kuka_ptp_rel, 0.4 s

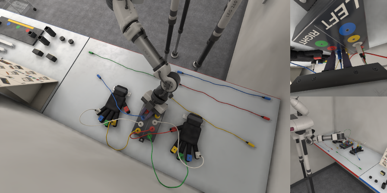R joints 44 101 -111 115 45 -71 103, 815 29 902, 65 -20 -73, 28 96 -1, 20. Torso joints 674. Base. Camera 873 119 1534, -21 -21 -95, -50 86 -7

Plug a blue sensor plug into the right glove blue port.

PTP_REL {A1 5.84, A2 5.45, A3 6.30, A4 5.62, A5 11.45, A6 3.74, A7 -9.60}
GRIP(20.7)
SET_torso({t1 2.1})
